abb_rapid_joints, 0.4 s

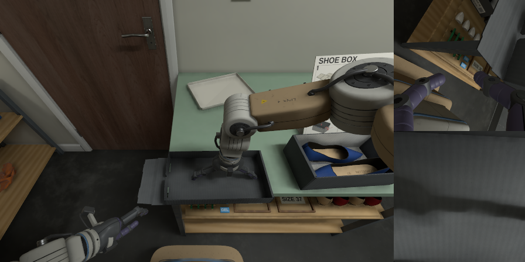R joints 88 1 -117 83 -63 -1 -98, 366 -90 795, 0 -1 -100, 2 -100 1, 126, tips 0 -101 126, 0 103 128. L joints 34 58 -116 133 40 -43 -158, 242 176 788, 52 -43 -74, 46 -59 67, 36, tips 0 26 146, 0 -26 146. Torso joints 508. Base. Head 0 50. Camera 95 3 1373, 64 0 -77, 0 -100 0
T_ROB_R: MoveAbsJ [87.9,1.2,-117.2,83.5,-62.8,-0.5,-98.2], vmax, fine, tool0;
T_ROB_R: g_MoveTo 126.1;
T_ROB_R: Set_thumb [0.0,-101.3,126.2];
T_ROB_R: Set_index [0.0,103.2,127.8];
T_ROB_L: MoveAbsJ [33.8,57.6,-115.9,132.8,40.0,-43.0,-158.3], vmax, fine, tool0;
T_ROB_L: g_MoveTo 35.7;
T_ROB_L: Set_thumb [0.0,26.5,146.2];
T_ROB_L: Set_index [0.0,-25.8,146.3];
Set_torso [507.9];
Set_base [0.0,0.0,0.0];
Set_head [0.1,49.9];

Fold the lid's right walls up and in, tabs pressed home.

T_ROB_R: MoveAbsJ [87.3,0.6,-117.7,82.4,-62.8,-0.4,-98.4], vmax, fine, tool0;
T_ROB_R: Set_thumb [0.0,-99.0,127.9];
T_ROB_R: Set_index [0.0,97.1,131.9];
T_ROB_L: MoveAbsJ [19.1,45.0,-118.3,117.3,69.5,-27.2,-172.2], vmax, fine, tool0;
T_ROB_L: g_MoveTo 35.8;
T_ROB_L: Set_thumb [0.0,26.6,146.2];
T_ROB_L: Set_index [0.0,-25.8,146.2];
Set_torso [506.6];
